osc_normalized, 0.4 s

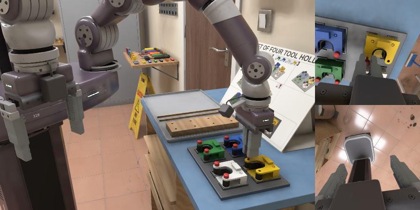R 311 -159 230, 0 0 -100, 0 -100 0, 94. L 531 252 65, 0 0 -100, 76 -65 0, 11. Base. Camera 706 -377 444, -56 74 -37, 81 59 -4

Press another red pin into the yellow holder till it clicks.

[-0.002, -0.001, 0.001, 0.000, 0.000, 0.000, -1.00, -0.002, -0.006, -0.065, 0.000, 0.000, 0.000, 0.99, 0.000, 0.000, 0.000]
